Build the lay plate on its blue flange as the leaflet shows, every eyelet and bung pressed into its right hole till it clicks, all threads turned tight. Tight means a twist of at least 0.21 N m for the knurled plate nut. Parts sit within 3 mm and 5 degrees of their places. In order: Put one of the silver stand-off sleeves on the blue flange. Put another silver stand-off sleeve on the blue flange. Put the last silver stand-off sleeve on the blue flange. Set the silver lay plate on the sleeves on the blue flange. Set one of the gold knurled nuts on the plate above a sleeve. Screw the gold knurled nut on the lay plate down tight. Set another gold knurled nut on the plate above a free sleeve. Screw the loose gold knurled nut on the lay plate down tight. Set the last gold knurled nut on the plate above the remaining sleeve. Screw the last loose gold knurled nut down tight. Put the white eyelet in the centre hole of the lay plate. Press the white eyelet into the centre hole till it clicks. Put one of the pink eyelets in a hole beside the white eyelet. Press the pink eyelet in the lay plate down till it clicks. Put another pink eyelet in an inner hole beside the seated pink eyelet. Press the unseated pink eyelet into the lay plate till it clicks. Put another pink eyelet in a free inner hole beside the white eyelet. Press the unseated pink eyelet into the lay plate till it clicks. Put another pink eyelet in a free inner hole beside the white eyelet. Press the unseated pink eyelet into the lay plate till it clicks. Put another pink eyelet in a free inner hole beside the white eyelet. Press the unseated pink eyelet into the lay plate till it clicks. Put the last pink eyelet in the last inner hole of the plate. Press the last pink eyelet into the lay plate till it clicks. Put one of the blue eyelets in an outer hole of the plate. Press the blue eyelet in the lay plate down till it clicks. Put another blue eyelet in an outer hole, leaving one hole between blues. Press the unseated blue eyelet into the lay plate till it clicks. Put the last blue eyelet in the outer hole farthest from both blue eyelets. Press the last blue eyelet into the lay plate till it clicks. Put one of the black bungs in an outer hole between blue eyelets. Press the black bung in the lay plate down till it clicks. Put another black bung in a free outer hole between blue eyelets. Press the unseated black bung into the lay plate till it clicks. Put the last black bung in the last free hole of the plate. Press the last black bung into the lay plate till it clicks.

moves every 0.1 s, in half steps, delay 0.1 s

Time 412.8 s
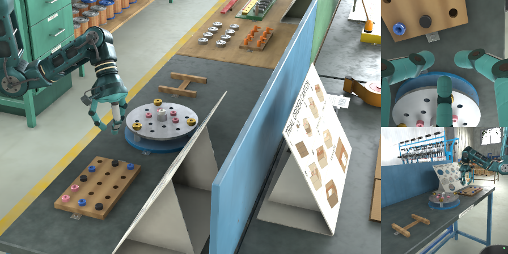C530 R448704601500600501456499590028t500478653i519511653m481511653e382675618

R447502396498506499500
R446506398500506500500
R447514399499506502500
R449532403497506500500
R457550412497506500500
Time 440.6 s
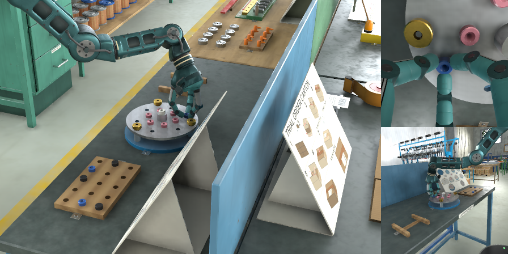C530 R502717648500600500429500570017t500483652i514508651m486508652e427656637

Rt500498500i502501500m498501500
Rt500497500i502501500m498501500
R500498500m497501500
Rt500498500i502501501m497502500
Rt500498500i502501501
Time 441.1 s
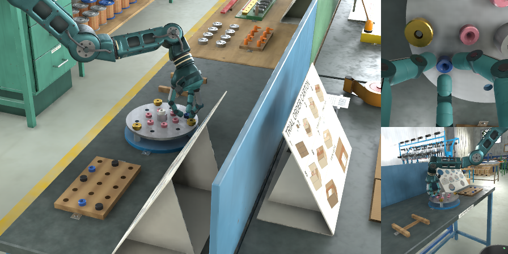C530 R502716648500600500429500570023t500480652i517510651m483510652e427656637

R500498500i502501501m498501501
R500496500i502501501
R500496500t500499501
hold
hold
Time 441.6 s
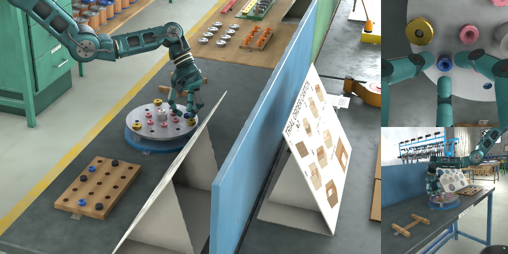C530 R502715648500600500429500570028t500478652i519511652m481511652e427656637

hold
R500494500t500503500i497499500m502499500
R500490500t500506500i496497500m504497500
R500490500
R500494500t500506500i495497500m505497500
Rt500506500i495497500m505497500
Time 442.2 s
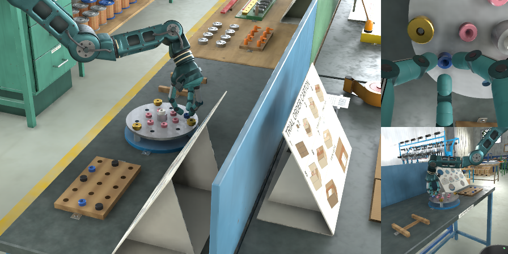C530 R502714648500600500429500570020t500483653i516509653m484509653e427656637

R500498500t500506500i495497500m505497500
Rt500506500i495497500m505497500
Rt500506500i495497500m505497500
R500502500t500506500i495497500m505497500
R500504500t500505500i495497500m505497500
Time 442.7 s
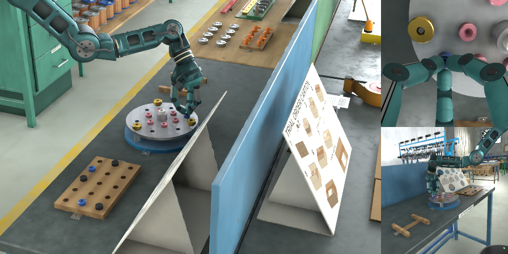C530 R502714648500600500429500570003t500491653i509505653m491505653e427656637

R500506500t500502499i498499499m502499499
R500510500t500506497i493496496m506496496
R497516500t500508496i491495495m509495495
R494522498t500513493i485491491m515491491
R491530498t500516491i481489488m518490488
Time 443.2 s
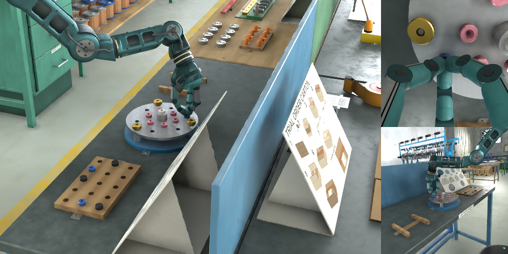C530 R502714648501600500429501570000t500493653i507504653m493504653e427656637

R489536498
R490536499t500515492
hold
hold
R496518499i483490489m517490489
R500500500t500508495i490494493m510494493
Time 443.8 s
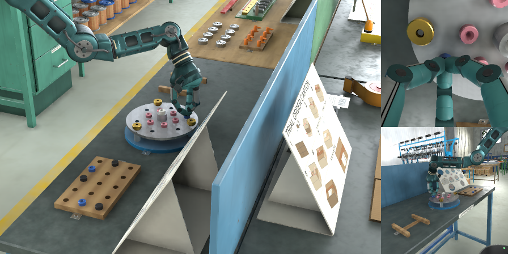C530 R502715648503600500429502570000t500494653i506504652m494504652e427656637

R502480501t500494499i503502498m497502498
R497458497t500485500i512507500m488507500
R471448475500502500500t500485500i513507500m487507500
R444456449
R427472431500504500500m495503501
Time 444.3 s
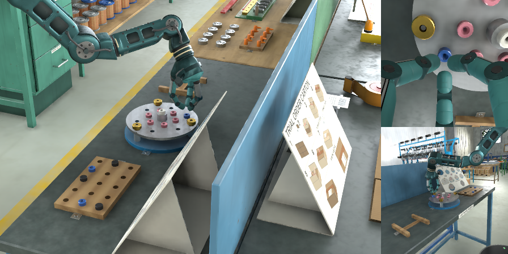C530 R500708646500600500429500571017t500482652i514508652m486508652e426658636

R422486425
R418496421500504503500
R417500422
R418500424499504502500
R418500424
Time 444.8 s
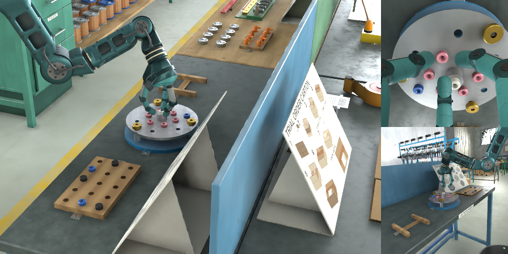C530 R480704627500600501431500573028t500478652i519511652m481511652e408669625

R418500424499504502500
R418502424499504502500
R419502422500504500500
R419504422500504500500
R418508424
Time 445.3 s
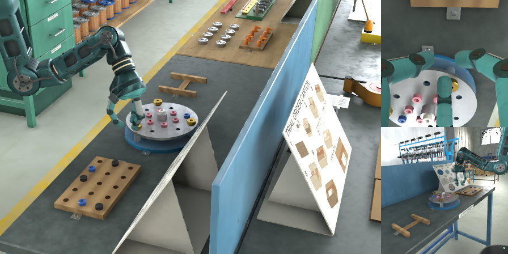C530 R459704607501600500434500575028t500478652i519511652m481511652e387674618

R420516425499504502500
R426534430
R435552438
R454572458499502502500
R476580476
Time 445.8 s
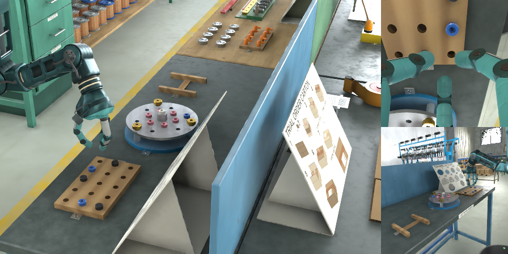C530 R441709590500600501436500576028t500478652i519511652m481511652e369674621

R491570492
R497552497
R500528500
hold
hold
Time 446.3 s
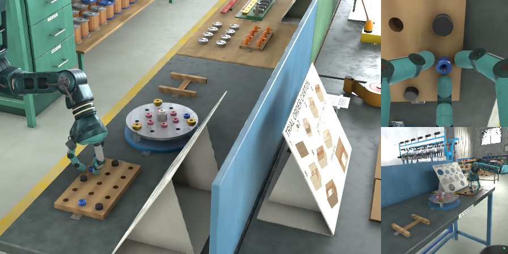C530 R436726586500600500436500577028t500478652i519511652m481511652e364673623

Rt500502500i498499500m502499500
Rt500504500i497498500m504498500
hold
Rt500504500i497498500m504498500
Rt500504500i496498500m504498500
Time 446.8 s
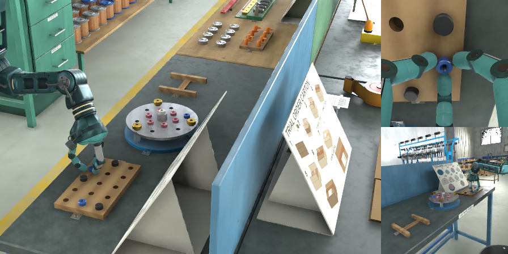C530 R437726586500600500436500577021t500481652i517510652m484509652e364673623

Rt500504500m504498500
Rt500502500i496498500m502499500
R500502500t500503499i497498498m504498498
Rt500507496i491495494m510494494
Rt500512494i485491491m516491491
R500498500t500513493i485491491m516491490
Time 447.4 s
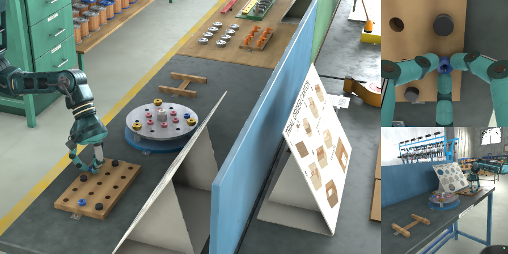C530 R437726586500600500436500577016t500484652i514508652m486508652e364673623

R500480500t500512494m515491491
R502456504
R510434519500496500500
R520424541500492500500
R533440569500488500500
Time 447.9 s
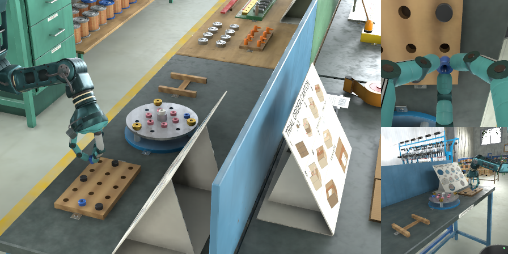C530 R438716588500600500435500576014t500485652i514508651m487508652e365674623

R542462589500488500500
R545482600500490500500
R548492603502490501500
R548498603502490501500
R548500603503488500500
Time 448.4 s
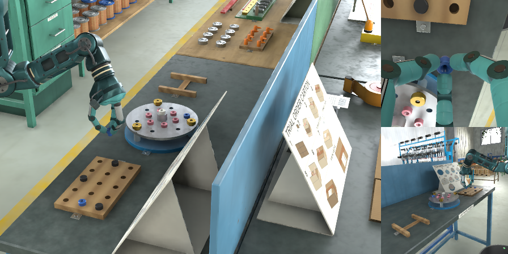C530 R449709612500600499428500569014t500485652i514508651m487508652e373675618

R547500602503488500500
R547500602503488500500
R547500602500490500500
R548500603500490500500
R547500602
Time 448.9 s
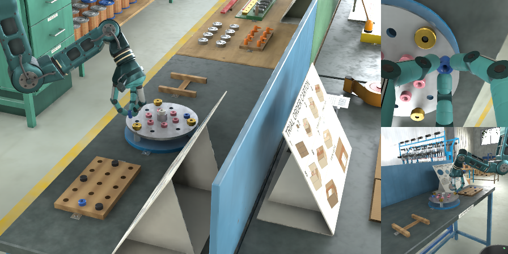C530 R461709638500600499421501562014t500485652i514508651m487508652e388674623

R545500597503496500500
R537500580
R525498556501498498500
R513498527
R505498510
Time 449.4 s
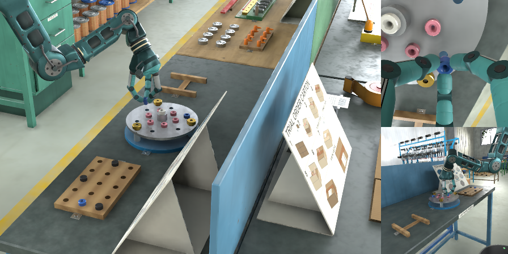C530 R469709658500600499420500559014t500485652i514508651m487508652e402669634

hold
hold
R500514500
R500528500
R500532500
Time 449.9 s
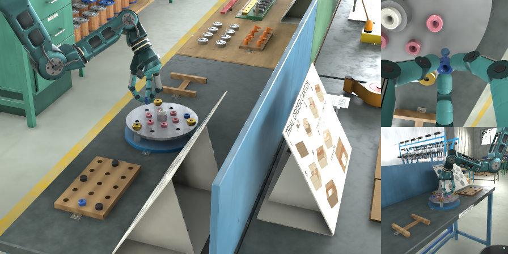C530 R470710659500600500419500559014t500485652i514508651m487508652e402669635

R500526500
R498522499
R498518499
R500512500
hold
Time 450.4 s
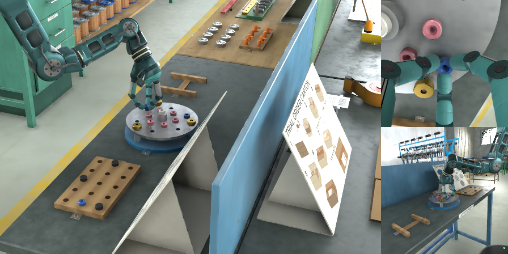C530 R470716659500600500419500559014t500485652i514508651m487508652e401670634

hold
hold
hold
Rt500508496i489494495m512493494
R500496500t500503499i496498498m504498498
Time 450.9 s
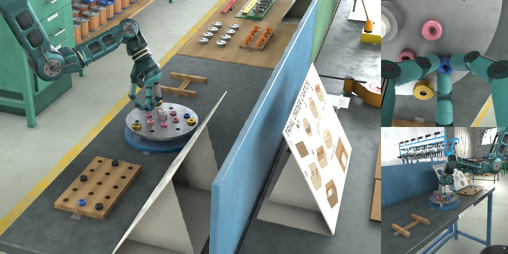C530 R470717659500600500419500559014t500485652i514508651m487508652e401670634

Rt500499500i501500500m499500500
Rt500499500m499501500
Rt500498500i501501500m499501500
R500498500t500498500i502501500m498501500
Rt500496500i503502500m497502500
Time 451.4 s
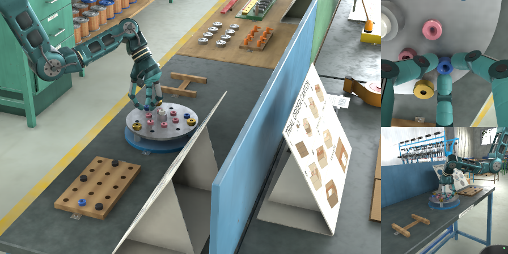C530 R470716659500600500419500559019t500482652i516509652m485509652e401670634

R500498500
Rt500497500m497502500
R500498500t500498500
R500496500i501501500
R500494500
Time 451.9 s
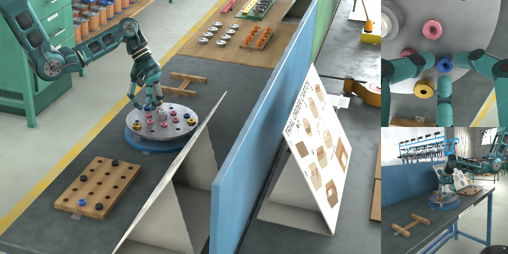C530 R470716659500600500419500559027t500478652i519511652m481511652e401670634

hold
hold
hold
R498496499t500504500i497498500m504498500
R498490499
Rt500504500
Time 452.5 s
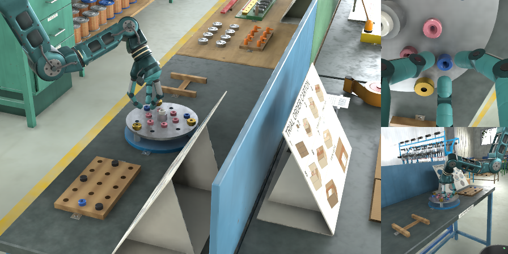C530 R470715659500600500419500559027t500478652i519511652m481511652e401670634

R500494500t500504500i497498500m504498500
R500496500t500504500i497498500m504498500
Rt500504500m504498500
Rt500504500i497498500m504498500
Rt500504500i497498500m504498500
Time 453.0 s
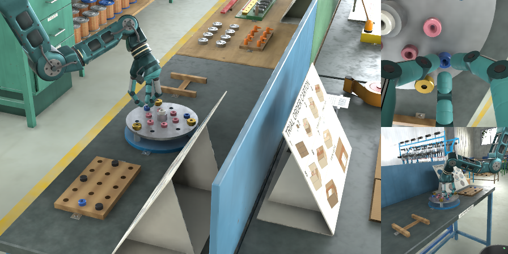C530 R470713659500600500419500559014t500486652i514508652m487507652e401670634

R500502500t500504500i497498500m504498500
R500504500t500504500i496498500m504498500
R500506500t500504500m504497500
R500510500t500504500i496498500m504497500
R498514499t500504500i496498500m504497500
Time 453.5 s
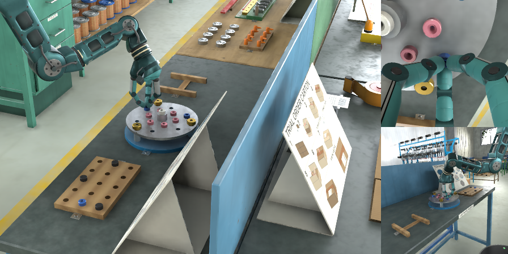C530 R470714659500600500419500559003t500491652i510506652m492504653e401670634

R494520498t500504500i496498500
R491528495t500500499i496498500
R490536494t500503498i497498498m504498498
Rt500507496i493496495m508495495
R491536495t500509496i492495495m510494494
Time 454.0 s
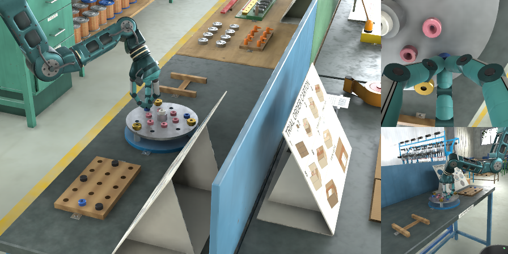C530 R470715659503600501419501559000t500492653i508505652m493504653e401670634

Rt500508497m509495496
Ri493496497
R490530496t500507497i494496497
R494516498t500502498i498499498m503498498
R498498499t500492500i506504500m494504500
R500476500t500486500i512507500m488507500
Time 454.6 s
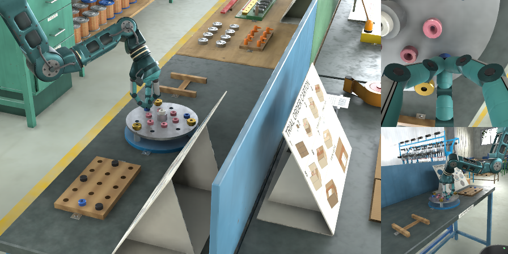C530 R470715659502600501419501559000t500492652i507504652m494504652e401670634

R500456494i511507501m487507501
R487448463500506500500
R476456427500512500500t500497500
R470472403500516500500
R468488393499518502500
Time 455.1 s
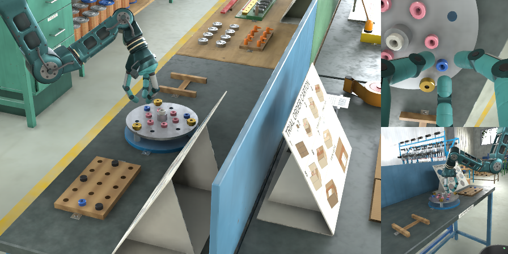C530 R467705649501600500423501563027t500478652i519511652m481511653e400671631

R467498392499518502500
R465500390499518502500
R465500390500518500500
R467500392500518500500
R467500392497520500500
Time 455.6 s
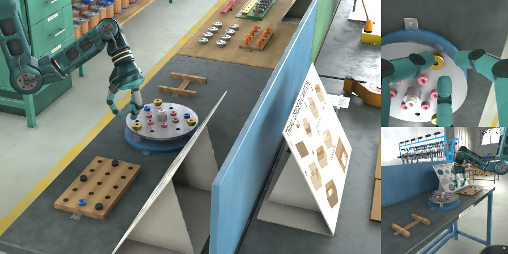C530 R458704621500600501434500575028t500478652i519511652m481511653e389674621

R467500392497520500500
R467500392499518502500
R467500392499518502500
R465502390497518500500
R465502390498518499500
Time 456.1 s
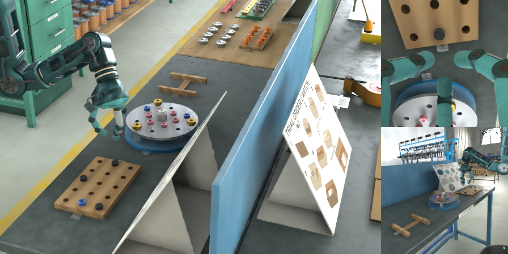C530 R450704593500600501448499585028t500478652i519511652m481511653e382674618

R468500390498518499500
R468500390497520500500
R468506390499520502500
R468516393499518502500
R469534399497514500500
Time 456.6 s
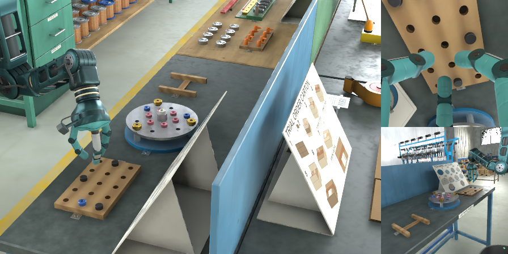C530 R441705565500600501463499593028t500478652i519511652m481511653e384674614

R471552411497510500500
R481570439
R492580467
R496574489
R498554499
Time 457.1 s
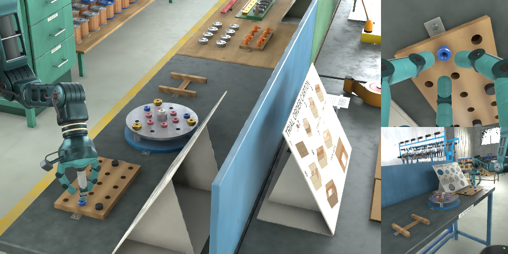C530 R436721548500600500468499595028t500478652i519511652m481511653e385674611

R502528501
R502510501
hold
hold
Rt500505500i496498500m504497500
hold
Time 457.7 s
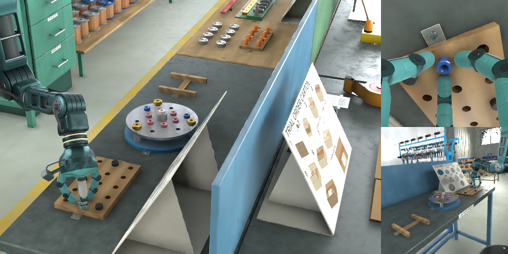C530 R436726548500600500468500595028t500478652i519511652m481511652e384674611

Rt500505500i496498500
Rt500505500i496497500m505497500
Rt500505500i496497500
Rt500501500i498499500m501500500
Rt500504497i494496496m506496496
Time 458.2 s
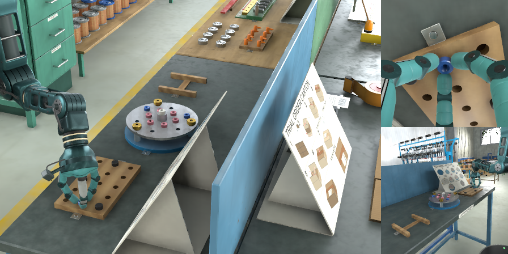C530 R436726548500600500468500595017t500484653i515509653m485509653e384674611

Rt500509495i488493493m513493493
Rt500513493i483490490m517490490
Ri484491491
R500490500
R500470500
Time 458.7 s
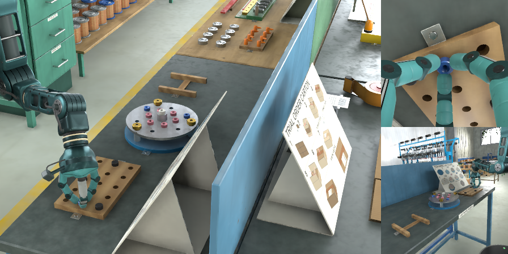C530 R436726548500600500468500595014t500485652i514508652m486508652e384674611

R506446508500496500500
R513428525500488500500
R526430549500482500500
R538450572502480501500
R545472589502478501500
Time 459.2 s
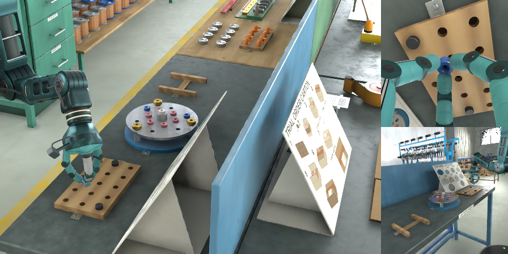C530 R440711555500600499460501592014t500485652i514508652m486508652e385674612

R549486596500478500500
R551494597501478498500
R549498596503478500500
R549500596503478500500
R552502596501478498500
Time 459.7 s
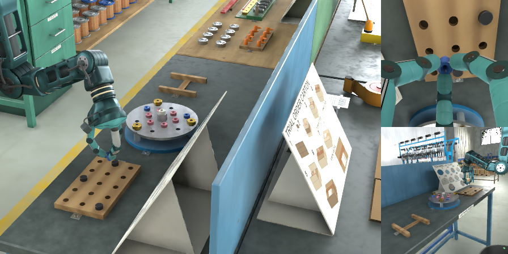C530 R452708579500600499443500582014t500485652i514508652m486508652e384674615

R552500596501478498500
R551500597500478500500
R549500596502478501500
R549500596503478500500
R549500596503482500500
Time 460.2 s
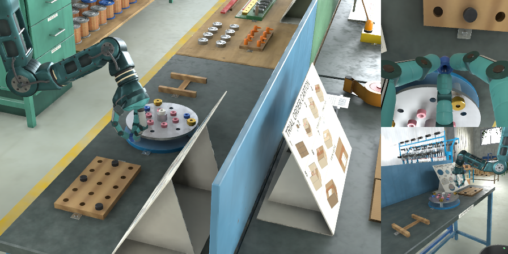C530 R465709604500600499428500569014t500485652i514508652m486508652e390674618

R549500596501490498500
R543500582501496498500
R533500563
R521500540
hold
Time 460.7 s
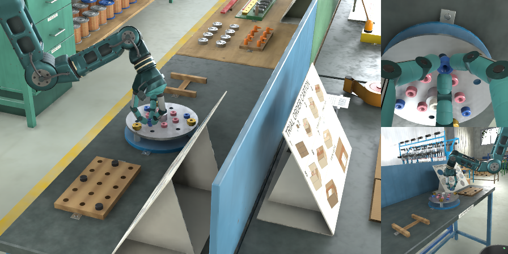C530 R476709625500600500423500564014t500485652i514508652m486508652e400672623

hold
hold
hold
R502512501
R502524501
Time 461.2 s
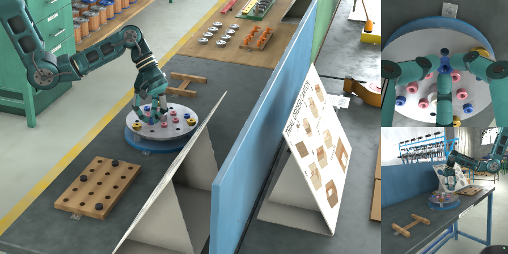C530 R476709626500600500423500564014t500485652i514508652m486508652e401671623

R500530500
R500526500
R500522500
R500518500
R500512500
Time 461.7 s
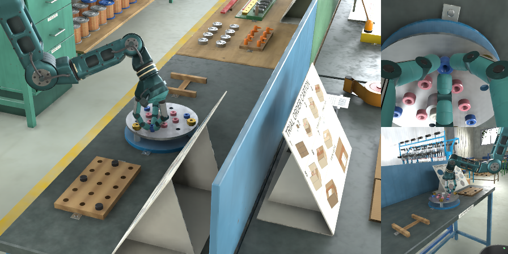C530 R476715626500600500423500564014t500485652i514508652m486508652e400671623

hold
R500500500
hold
Rt500508496i488493493m512493493
R500498500t500503499i496498498m504498498
Rt500499500i501500500m499500500
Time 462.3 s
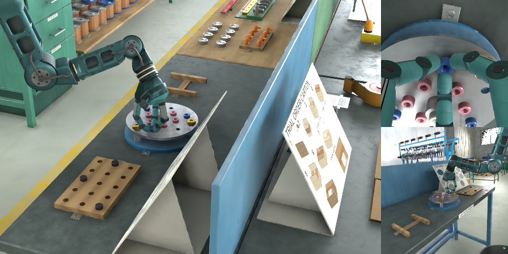C530 R476716626500600500423500564015t500485652i514508652m486508652e399672623

R500498500t500499500i501501500m499501500
R500498500t500498500i501501500m499501500
Rt500498500i502501500m498501500
R500498500t500495500i504502500m496502500
R500498500
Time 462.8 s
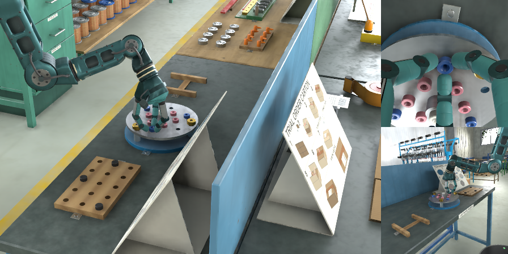C530 R476716626500600500423500564020t500482652i516509652m484509652e399672623

R500498500t500496500
R500498500
R500498500
R500496500
R500496500
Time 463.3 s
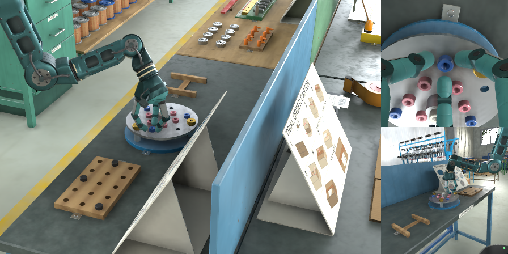C530 R476716626500600500423500564028t500478652i519511652m481511652e400672623

hold
hold
R500494500t500502500i498499500m502499500
R499490502t500504500i496497500m504497500
R499490502
R500494500t500504500i496497500m504497500
